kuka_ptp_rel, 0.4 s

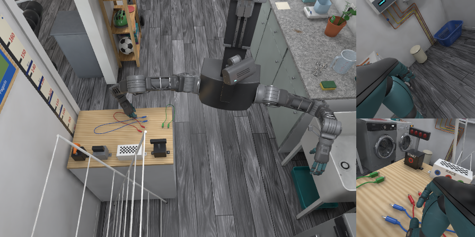R joints 129 44 109 99 -120 -85 -147, 138 -594 68, -18 31 -93, 87 49 -1, 13, tips 17 28 106, 17 67 107, 6 44 74, -10 40 66. L joints -30 67 64 124 80 -91 13, 385 492 285, 0 0 -100, -100 0 0, 96, tips 15 12 123, 21 -106 124, 4 -106 125, -13 -107 122. Torso joints 310. Base. Camera 1053 -48 1524, -54 -14 -83, -22 98 -2

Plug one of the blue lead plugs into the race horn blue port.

R: PTP_REL {A1 -0.83, A2 4.20, A3 3.89, A4 3.88, A5 0.16, A6 6.89, A7 -5.01}
R: GRIP(8.5)
R: SET_thumb({thumb_x -0.3, thumb_y -1.0, thumb_z 0.6})
R: SET_index({index_x 0.5, index_y -0.3, index_z -0.2})
R: SET_middle({middle_x 0.1, middle_y -0.1, middle_z 0.5})
R: SET_ring({ring_x 0.0, ring_y 0.8, ring_z -0.1})
L: PTP_REL {A1 -0.03, A2 -0.01, A3 -0.10, A4 0.05, A5 -0.05, A6 0.13, A7 0.07}
